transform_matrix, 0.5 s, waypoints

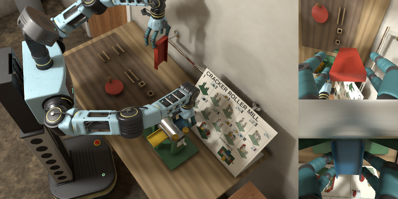R 584 -243 919, -7 -8 -99, -36 93 -5, 51, tips 18 -34 131, 19 34 131, -19 34 131, -19 -34 131. L 551 76 1171, 0 -1 -100, 84 55 0, 86, tips 19 51 131, 19 -51 131, -19 -43 131, -19 43 131. Base. Camera 251 -876 2119, 15 55 -82, 96 -27 -1
right matrix: -0.929 -0.363 -0.072 0.584 -0.358 0.931 -0.077 -0.243 0.095 -0.046 -0.994 0.919; gripper: 0.051; thumb: 0.018 -0.034 0.131; index: 0.019 0.034 0.131; middle: -0.019 0.034 0.131; ring: -0.019 -0.034 0.131
left matrix: -0.548 0.837 0.001 0.551 0.837 0.547 -0.010 0.076 -0.009 -0.005 -1.000 1.171; gripper: 0.086; thumb: 0.019 0.051 0.131; index: 0.019 -0.051 0.131; middle: -0.019 -0.043 0.131; ring: -0.019 0.043 0.131
base: 0.000 0.000 0.000

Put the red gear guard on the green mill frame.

right matrix: -0.929 -0.363 -0.072 0.584 -0.358 0.931 -0.078 -0.242 0.096 -0.046 -0.994 0.920; gripper: 0.036; thumb: 0.018 -0.024 0.130; index: 0.019 0.018 0.128; middle: -0.019 0.018 0.128; ring: -0.019 -0.018 0.128
left matrix: -0.635 0.773 -0.001 0.558 0.773 0.635 0.000 0.134 0.000 0.000 -1.000 1.169; thumb: 0.019 0.050 0.131; middle: -0.019 -0.036 0.131; ring: -0.019 0.037 0.131
